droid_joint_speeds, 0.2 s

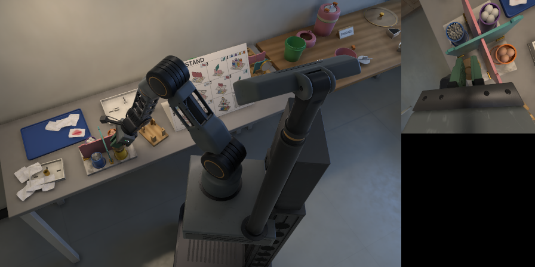R joints 31 36 122 -78 -28 -143, 493 -164 109, 61 17 -78, 26 -96 0, 14. Torso joints 535. Base. Camera 105 562 1219, 3 -59 -81, -100 -8 1

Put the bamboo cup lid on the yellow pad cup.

[0.00, 0.08, -0.02, 0.12, -0.01, -0.13, 1.00, 0.000, 0.000, 0.000, 0.00]
